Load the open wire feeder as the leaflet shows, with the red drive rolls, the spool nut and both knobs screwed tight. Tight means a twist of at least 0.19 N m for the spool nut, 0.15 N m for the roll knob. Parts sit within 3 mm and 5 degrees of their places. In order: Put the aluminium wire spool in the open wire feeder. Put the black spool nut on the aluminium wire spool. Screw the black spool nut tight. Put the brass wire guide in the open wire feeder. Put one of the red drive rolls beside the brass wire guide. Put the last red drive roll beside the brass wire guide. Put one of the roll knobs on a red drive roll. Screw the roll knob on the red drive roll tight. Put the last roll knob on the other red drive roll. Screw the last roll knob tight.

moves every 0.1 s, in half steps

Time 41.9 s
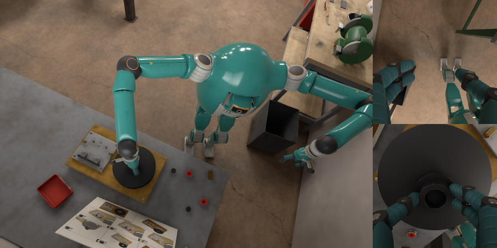C563 R469735312500600500463500593043t500469645i512529647m488530646e465656383 L657722318500600500400500504062t500540646i512461646m488461647e716655362

Rt500497500i500503500m500503500
Rt500496500i500504500m500504500
Rt500496500i500505500m500504500
hold
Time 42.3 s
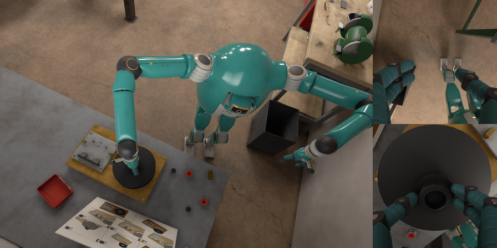C563 R469735312500600500463500593051t500465645i512533647m488534646e465656383 L657722318500600500400500504062t500540646i512461646m488461647e716655362

hold
hold
R502500500500492500500
R502500500500454500500
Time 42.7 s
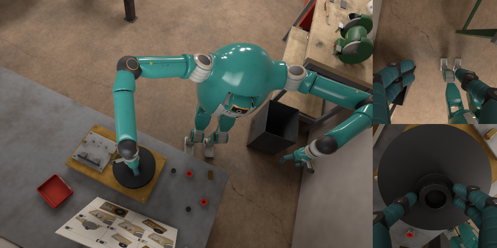C563 R469735312500600500457500590054t500464645i512535647m488535646e465656383 L657722318500600500400500504062t500540646i512461646m488461647e716655362

R500500500500412500500
R500500500500394500500e500498500
R500500500500392500500
R502500500500390500500
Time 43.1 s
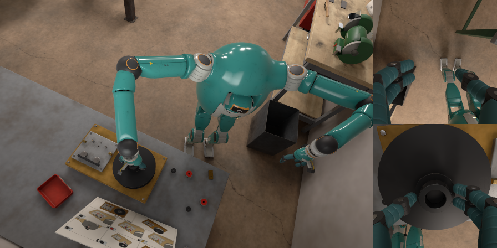C563 R469735312500600500405500532054t500464645i512535647m488535646e465656383 L657722318500600500400500504062t500540646i512461646m488461647e716655363

R500502502500390498500
R500500500500392498500
R500500500500392500500e500496500
R500500502500392500500
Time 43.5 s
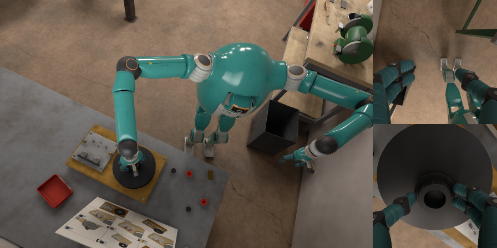C563 R469735312500600500408500461054t500464645i512535647m488535646e465657384 L657722318500600500400500504062t500540646i512461646m488461647e716655362

R500498500500390498500
R500500500500390498500
R500500500500392500500
R500500502500390500500
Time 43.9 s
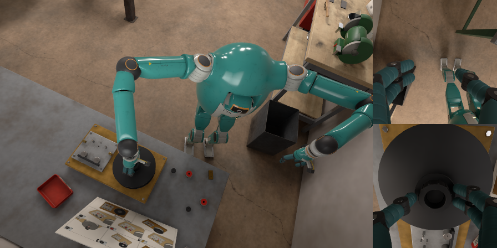C563 R469735312500600500477500403054t500464645i512535647m488535646e465658384 L657722318500600500400500504062t500540646i512461646m488461647e716655362

R500500500500390500500e500498500
R500502500500390500500
R500500498500390498500
R498500500500392498500
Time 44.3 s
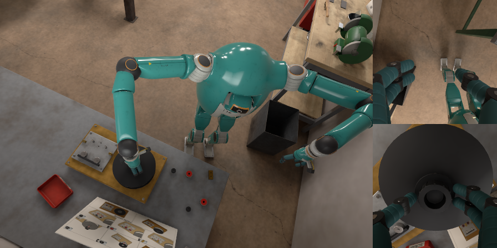C563 R469735312500600500557500418054t500464645i512535647m488535646e464658384 L657722318500600500400500504062t500540646i512461646m488461647e716655362

R498500500500392500500e500498500
R500500500500390500500
R502500498500390500500
R500500500500392500500
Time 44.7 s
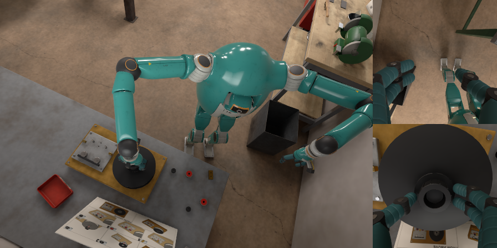C563 R469735312500600500599500487054t500464645i512535647m488535646e464658384 L657722318500600500400500504062t500540646i512461646m488461647e716655362

R500500500500390498500
R500500500500392498500e500498498
R500500500500392500500
R502500498498390500500
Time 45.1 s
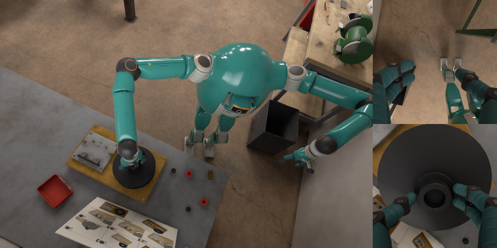C563 R469735312500600500577500564054t500464645i512535647m488535646e464659384 L657722318500600500400500504062t500540646i512461646m488461647e716655362

R500500500500390500500
R500500500500390500500
R502500498500400500500e500500498
R500500500500438500500
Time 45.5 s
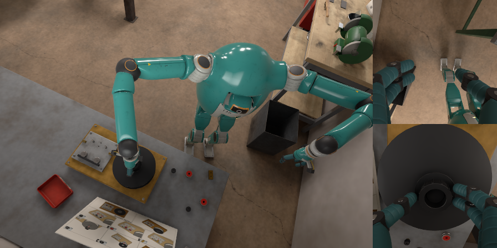C563 R469735312500600500511500599054t500464645i512535647m488535646e464660384 L657722318500600500400500504062t500540646i512461646m488461647e716655362

R500500500500478500500
hold
hold
Rt500505500i500495500m500495500
hold
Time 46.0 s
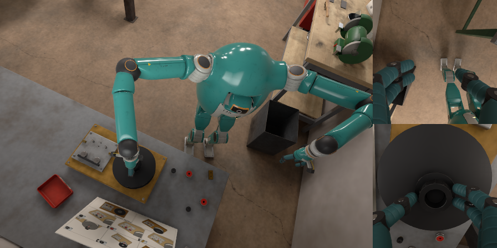C563 R469735312500600500507500600050t500466645i512533647m488533646e464660384 L657722318500600500400500504062t500540646i512461646m488461647e716655362

Ri500495500m500495500
Rt500504500i500495500m500495500
Rt500499500i500495500m500495500
Rt500503500i500497500m500498500
Rt500514497i500491498m500491498
Rt500523493i500484495m500485495
R500500500500524500500t500525491i500481494m500482494
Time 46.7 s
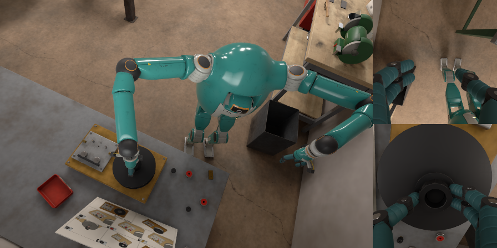C563 R469735312500600500507500600042t500470645i512529647m488529646e464660384 L657722318500600500400500504062t500540646i512461646m488461647e716655362

R500500500500568500500t500525491i500480494m500480494
R500500500500600500500
R500500500500610500500e502492498
R500500502500610500500m500481495
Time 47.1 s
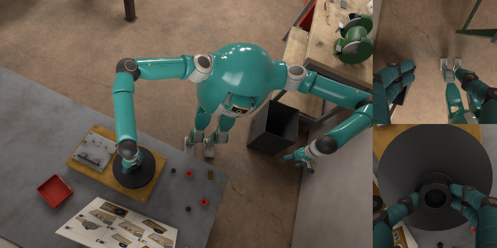C563 R469735312500600500566500575041t500470645i512529646m488528646e464659384 L657721318500600500400500504062t500540646i512461646m488461647e716655362

R500500502500608500500
R502500502500608500500
R502500502500610500500
R502500502500608500500e500496498
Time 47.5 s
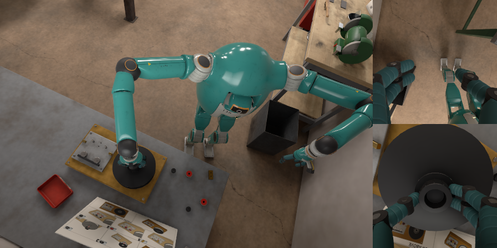C563 R469735312500600500600500501041t500470645i512528646m488528646e464659384 L657722318500600500400500504062t500540646i512461646m488461647e716655362

R502500502502608500500
R502500500502610500500
R504500501500610502500
R504500501500608502500e502490500
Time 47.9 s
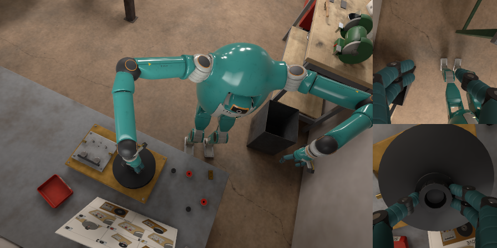C563 R469736312500600500568500427041t500470645i512528646m488528646e464659384 L657722318500600500400500504062t500540646i512461646m488461647e716655362

R504500501500608500500
R504500501500608500500
R504500501500608500500
R504500499500610500500
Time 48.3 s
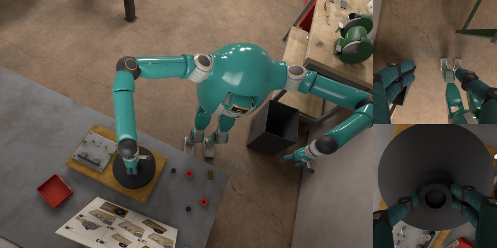C563 R469736313500600500492500400041t500470645i512528646m488528646e464658384 L657722318500600500400500504062t500540646i512461646m488461647e716655362

R504500499500608500500
R504500499500608500500e503492494
R502500498500610500500
R502500498500610500500
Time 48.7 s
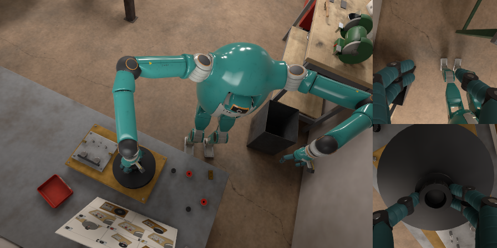C563 R469736313500600500421500439041t500470645i512528646m488528646e465657384 L657721318500600500400500504062t500540646i512461646m488461647e716655362

R502500498500608500500
R502500498500608500500
R502498498500608500500e501494494
R500498498500610500500
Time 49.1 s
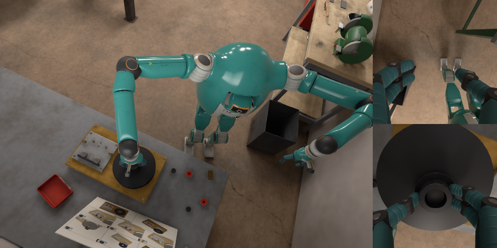C563 R469736312500600500401500517041t500470645i512529646m488528646e465656384 L657722318500600500400500504062t500540646i512461646m488461647e716655362

R500500498500610500500
R500500498500608500500
R500498498500608500500e503494496
R500498498500584500500
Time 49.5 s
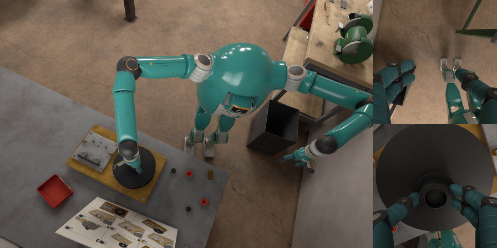C563 R469736312500600500446500584041t500470645i512529646m488528646e465656383 L657721318500600500400500504062t500540646i512461646m488461647e716655362

R500498500500542500500
R500498500
hold
hold
Rt500513497i500490498m500490498
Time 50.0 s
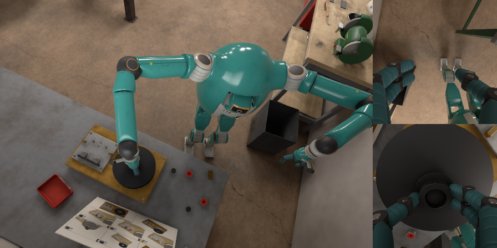C563 R469736312500600500462500593042t500470645i512529647m488529647e466656383 L657722318500600500400500504062t500540646i512461646m488461647e716655362

Rt500501500i500499500m500499500
Rt500499500i500501500m500501500
R500500500t500497500i500502500m500502500
Rt500497500i500503500m500503500
Rt500495500i500505500m500505500
Rt500497500
Rt500498500
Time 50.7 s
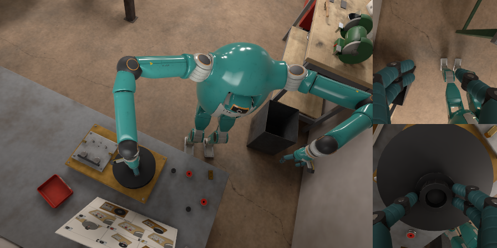C563 R469736312500600500462500593053t500464645i512535647m488535647e466656383 L657722318500600500400500504062t500540646i512461646m488461647e716655362

hold
hold
R500500500500474500500
R500500500500430500500
R500500500500402500500
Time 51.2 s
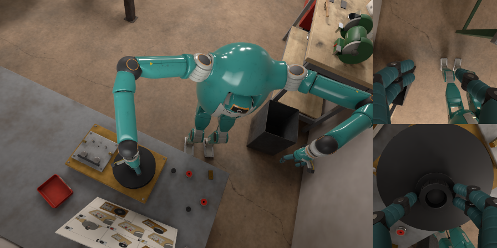C563 R470736312500600500440500580054t500464645i512536647m488535647e465656383 L657722318500600500400500504062t500540646i512461646m488461647e716655362

R500500500500394500500e500496500
R500500500500392500500
R502498500500390500500
R500500502500390498500
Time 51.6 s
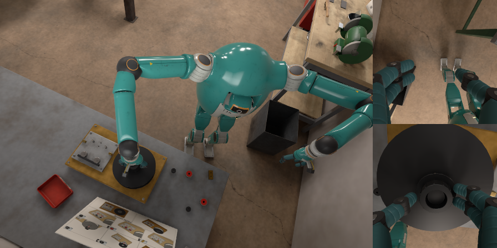C563 R470736312499600500401499511054t500464645i512536647m488535647e465656383 L657722318500600500400500504062t500540646i512461646m488461647e716655362

R498502502500392498500
R498500500500390500500
R500500500500392500500e500498500
R500500500500392498500
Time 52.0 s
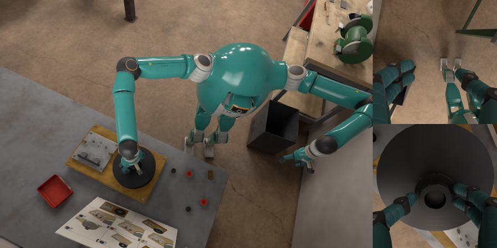C563 R469736312500600500425500434054t500464645i512536647m488535647e465657383 L657722318500600500400500504062t500540646i512461646m488461647e716655362

R500498500500390498500
R500500502500390500500
R500500500500392500500
R498500500500392500500e500498498
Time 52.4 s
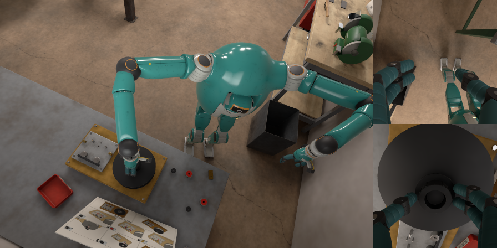C563 R469736312500600500498500400054t500464645i512536647m488535647e464658384 L657722318500600500400500504062t500540646i512461646m488461647e716655362

R498500500500390498500
R500500500500390498500
R500502500500392500500
R498500500500390500500
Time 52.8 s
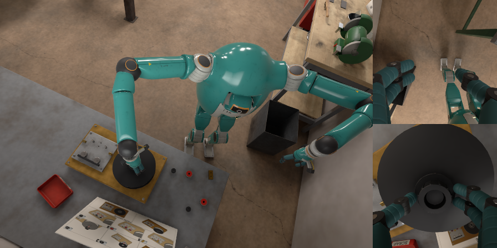C563 R469736312500600500573500432054t500464645i512536647m488535647e464659384 L657722318500600500400500504062t500540646i512461646m488461647e716655362

R498500498500390500500e500498498
R500500498500392500500
R502500498500392498500
R500498500500392498500
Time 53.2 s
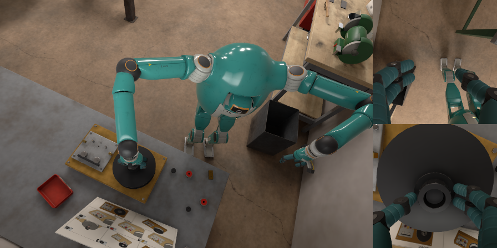C563 R469736312500600500600500508054t500464645i512536647m488535647e464659384 L657722318500600500400500504062t500540646i512461646m488461647e716655362

R498500500500392500500
R500500500498390500500e500498500
R502502500500390500500
R502500498500390500500
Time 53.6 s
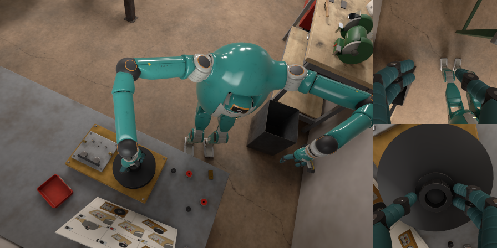C563 R469736312500600500561500579054t500464645i512536647m488535647e464659384 L657721318500600500400500504062t500540646i512461646m488461647e716654363

R500502500500390498500
R500500498500416498500
R500500500500462500500
hold
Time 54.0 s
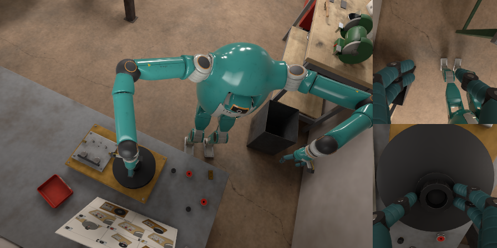C563 R469736312500600500507500600054t500464645i512536647m488535647e464660384 L657722318500600500400500504062t500540646i512461646m488461647e716655362

hold
R500500500500500500500
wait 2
Rt500505500i500495500m500495500
hold
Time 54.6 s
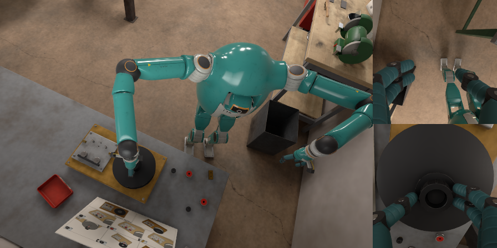C563 R469736312500600500506500600050t500466645i512534647m488533647e464660384 L657722318500600500400500504062t500540646i512461646m488461647e716655362

Rt500505500i500495500m500495500
Rt500505500i500495500m500495500
Rt500505500i500499500m500495500
Rt500504499i500496499m500497499
Rt500513496i500489497m500490497
Rt500522492i500481495m500483495
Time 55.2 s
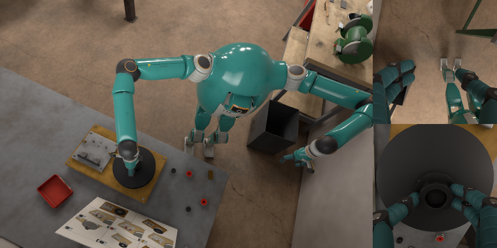C563 R469736312500600500506500600042t500471645i512530646m488529646e464660384 L657722318500600500400500504062t500540646i512461646m488461647e716655362

R500500500500524500500t500524491i500480494m500481494e502492498
R498500500500570500500t500524491i500479494m500480494
R498498500500600500500t500524492
R500498500500608502500
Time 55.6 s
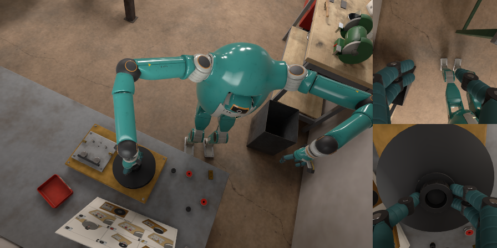C563 R469736312500600500558500581040t500472645i512530646m488529646e464660384 L657722318500600500400500504062t500540646i512461646m488461647e716655362

R500498500500608502500
R500498502500608500500e500496500
R500498502500608500500
R502498500500610500500
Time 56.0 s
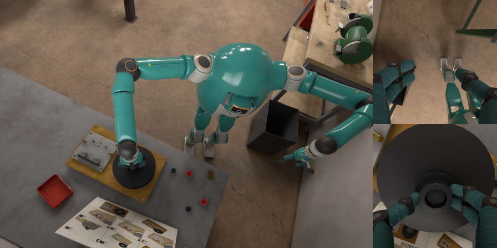C563 R469736312500600500599500512040t500471645i512529646m488528646e464659384 L657722318500600500400500504062t500540646i512461646m488461647e716655362

R502498500500610500500e502492498
R502498500500608502500
R502500500500610502500
R502500500500610500500
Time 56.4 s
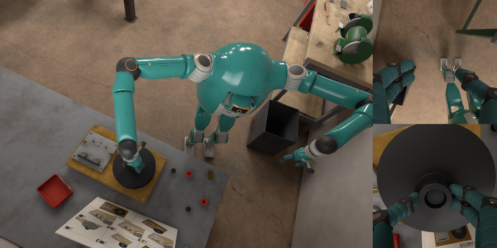C563 R469736312500600500576500434040t500471645i512529646m488528646e464658384 L657722318500600500400500504062t500540646i512461646m488461647e716655362

R502498500500608500500
R502498498500608500500
R502498498500610500500e503492496
R502498498500610500500
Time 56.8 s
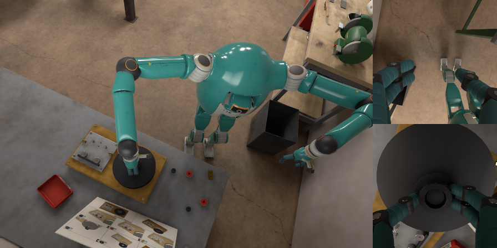C563 R469736313500600500503500400040t500471645i512529646m488528646e465658384 L657722318500600500400500504062t500540646i512461646m488461647e716655362

R502498498500610500500
R503498496500610500500t500525491i500481495m500482495
R503498496500610500500
R503498496500608502500e503492496
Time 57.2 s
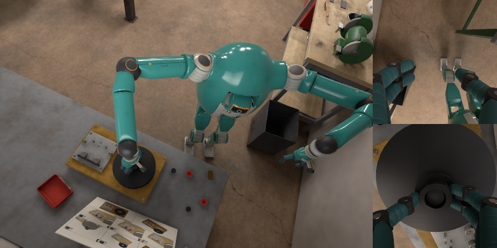C563 R469737313500600500435500424040t500471645i512529646m488528646e465658384 L657722318500600500400500504062t500540646i512461646m488461647e716655362

R501498496500608502500
R501498496500608500500
R501498496500610500500
R501498496500612500500
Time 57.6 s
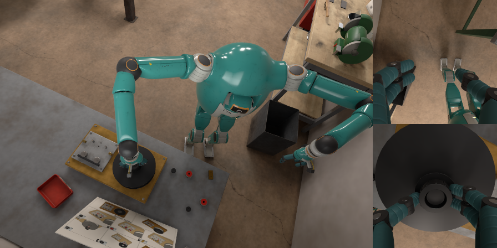C563 R469737312500600501400500507040t500471645i512529646m488528646e465657383 L657721318500600500400500504062t500540646i512461646m488461647e716655362

R499498496500610502500e503492496
R499498496500610502500
R499498496500608502500
R498498498498610502500
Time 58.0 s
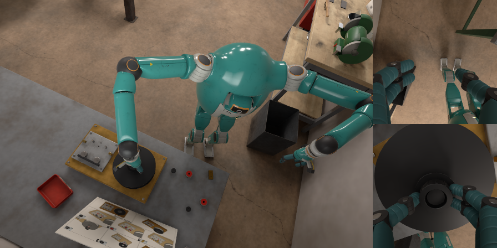C563 R470737312500600500438500579040t500471645i512529646m488528646e466656383 L657722318500600500400500504062t500540646i512461646m488461647e716655362

R498498498498584500500
R498498498500540500500
hold
hold
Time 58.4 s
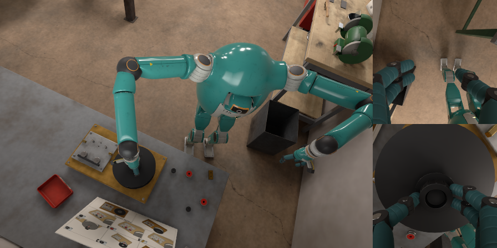C563 R469737312500600500463500593042t500471645i512530647m488529646e465656383 L657722318500600500400500504062t500540646i512461646m488461647e716655362

Rt500519494i500485496m500486496
Rt500507498i500495499m500495499
Rt500499500i500501500m500501500
Rt500498500i500502500m500502500
Rt500497500i500503500m500503500
R498500500t500496500i500503500m500503500
Rt500495500i500504500m500505500
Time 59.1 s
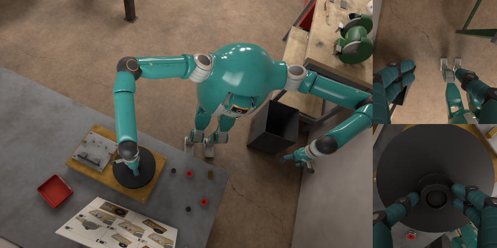C563 R469736312500600500462500593049t500467645i512534647m488533646e465656383 L657722318500600500400500504062t500540646i512461646m488461647e716655362

Ri500502500m500503500
hold
hold
R500500500500492500500
R500500500500454500500e500498500
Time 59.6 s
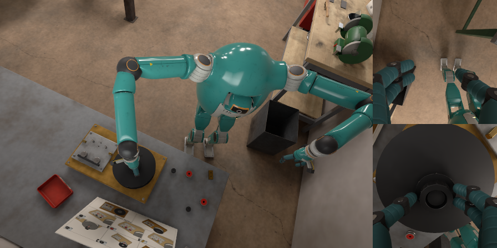C563 R469737312500600500460500592054t500464645i512535647m488535646e465656383 L657722318500600500400500504062t500540646i512461646m488461647e716655362

R500500500500414500500
R502500500500394498500
R502500502500390498500e500498502
R500500502500392500500
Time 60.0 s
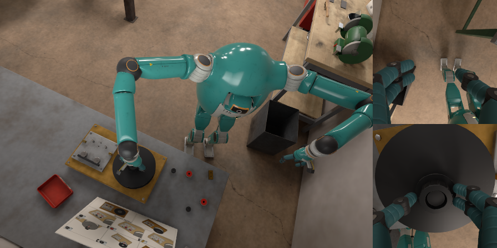C563 R469737312500600500409500541054t500464645i512535647m488535646e465657383 L657722318500600500400500504062t500540646i512461646m488461647e716655362

R500498500498390500500
R500502502500390500500
R500500500500390500500
R500500500500392498500e500498500
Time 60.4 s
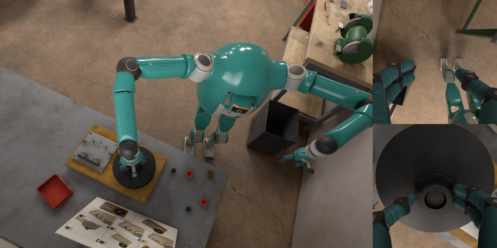C563 R469737312500600500408500460054t500464645i512535647m488535646e465658383 L657722318500600500400500504062t500540646i512461646m488461647e716655362

R500500502500392498500
R500498500500392500500
R498500500500390500500
R500502500500390500500
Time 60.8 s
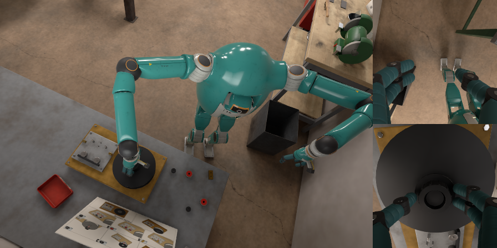C563 R469737312500600500468500405054t500464645i512535647m488535646e465658383 L657722318500600500400500504062t500540646i512461646m488461647e716655362

R500500500500390500500e500498500
R498500500500390498500
R500500498500400498500
R500500500500438500500
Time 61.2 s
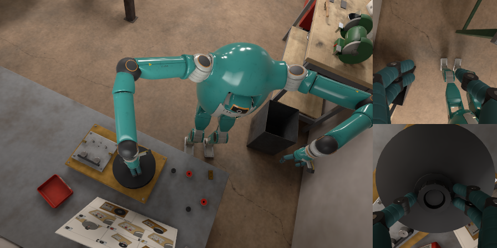C563 R469737312500600500547500412054t500464645i512535647m488535646e465658383 L657722318500600500400500504062t500540646i512461646m488461647e716655362

R500500500500478500500
hold
hold
Rt500504500i500496500m500496500
Ri500495500m500495500
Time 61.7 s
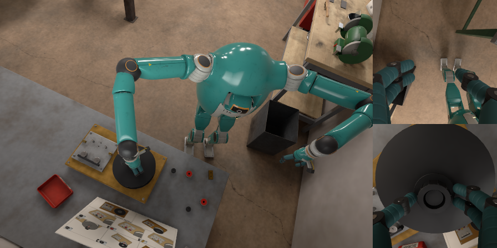C563 R469737312500600500555500417053t500464645i512535647m488535646e465659383 L657722318500600500400500504062t500540646i512461646m488461647e716655362

Rt500504500i500495500m500495500
Rt500504500i500495500m500495500
Rt500499500i500495500m500495500
Ri500495500m500495500
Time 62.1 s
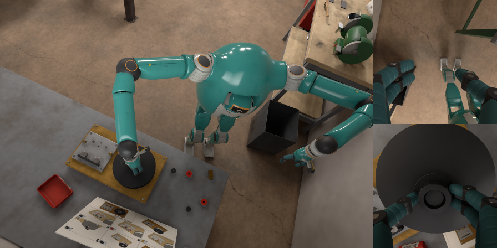C563 R469737312500600500555500417044t500467645i512529647m488529647e465659383 L657722318500600500400500504062t500540646i512461646m488461647e716655362

Rt500504499i500497499m500497499
Rt500516497i500491498m500492498
Rt500525493i500485495m500485495
Rt500526492i500482495m500482495
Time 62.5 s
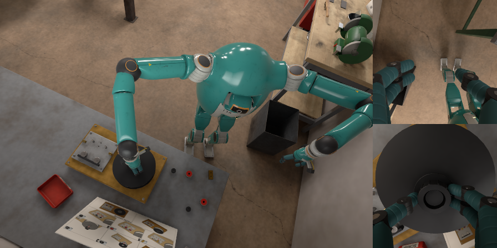C563 R469737312500600500555500417041t500469645i512527646m488527646e465659383 L657722318500600500400500504062t500540646i512461646m488461647e716655362

R500498500500508500500t500526491i500480494m500481494
R500498500500544500500
R500500500500584502500
R502500500500602502500e502492498
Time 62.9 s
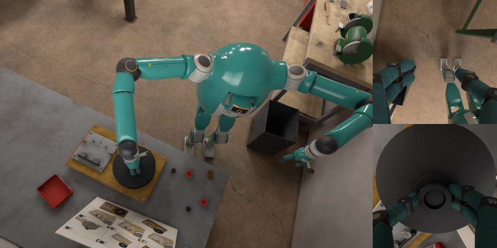C563 R469737312500600500525500403040t500470645i512527646m488527646e464659384 L657722318500600500400500504062t500540646i512461646m488461647e716655362

R502498500500606500500
R502500498500606500500
R502500498500606500500
R502498498500606500500
